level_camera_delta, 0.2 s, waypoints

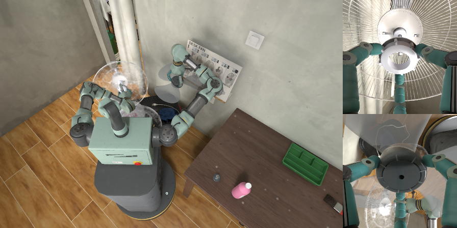R 42 949 884, 0 100 1, -65 1 -76, 73, tips 0 -43 146, 40 24 146, -37 23 146. L -385 1165 981, -36 27 89, -70 55 -45, 60, tips 0 36 146, 33 -20 146, -33 -20 146. Base. Camera 1949, 0 84 54, 100 0 0

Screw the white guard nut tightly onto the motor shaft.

R500500500500500500485t500534488i454476478m545477476 L488509527500500500485t500466485i458524475m541526475 B500500500
